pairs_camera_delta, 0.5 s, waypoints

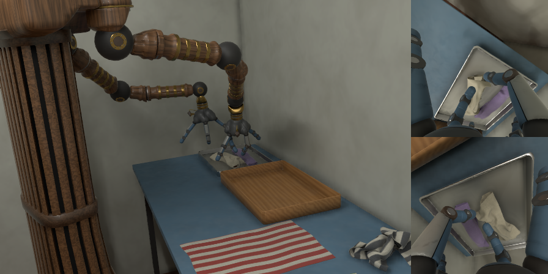R 171 71 2134, 10 90 42, -65 -26 71, 29, tips 0 -25 179, 146 0 158, 0 24 178, -146 0 157. L 16 14 2309, 16 95 28, -5 -27 96, 34, tips 0 27 179, 146 0 157, 0 -27 179, -146 0 158. Base. Camera 725, -8 -96 -26

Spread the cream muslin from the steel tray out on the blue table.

R: position x=+2 y=+9 z=+33 rotation rx=-2.3 ry=+13.2 rz=+3.8 grip=-1 index index_x=+0 index_y=+0 index_z=+0 middle middle_x=+0 middle_y=+0 middle_z=+0 ring ring_x=+0 ring_y=+0 ring_z=+0 | L: position x=-7 y=+3 z=+5 rotation rx=-1.9 ry=-10.8 rz=-3.3 grip=-1 thumb thumb_x=+0 thumb_y=+0 thumb_z=+0 index index_x=+0 index_y=+0 index_z=+1 middle middle_x=+0 middle_y=+0 middle_z=+0 ring ring_x=+0 ring_y=+0 ring_z=+0 | base forward=+0 left=+0 turn_left=+0.0
